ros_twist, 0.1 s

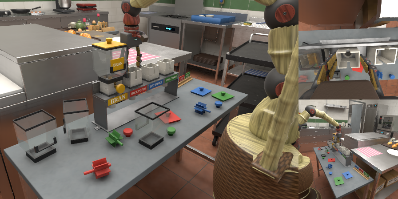R 630 153 222, 4 -4 -100, 6 -100 4, 73. Base. Camera -149 815 566, 64 -64 -43, -70 -72 3

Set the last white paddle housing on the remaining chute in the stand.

twist: {linear: {x: 0.001, y: -0.005, z: -0.019}, angular: {x: 0.09, y: 0.08, z: 0.00}}
gripper: {position: 0.069}
cmd_vel: {linear: {x: 0.000, y: 0.000}, angular: {z: 0.00}}
